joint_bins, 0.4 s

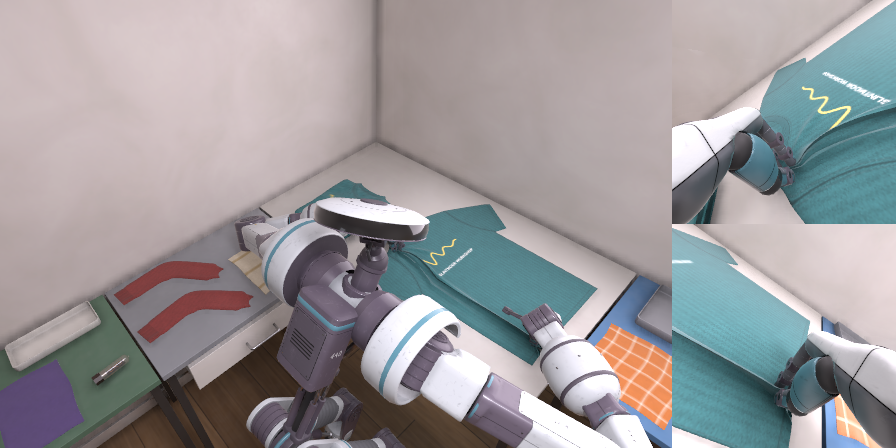R joints 80 74 -69 132 36 -65 67, 592 -290 22, 1 1 -100, 100 1 1, 0, tips 22 46 154, 31 64 155, 6 62 154. L joints 41 61 -22 132 35 -76 48, 594 307 22, 1 1 -100, -100 0 -1, 1, tips 23 -42 154, 35 -62 155, 6 -65 155. Torso joints 399. Base. Camera -397 -530 1292, 48 58 -66, 74 -67 -5

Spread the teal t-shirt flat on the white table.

132 128 132 128 136 124 124 0 128 128 128 128 128 128 128 128 128 134 128 130 129 134 123 126 0 128 127 127 128 128 128 128 128 128 128 128 128 128
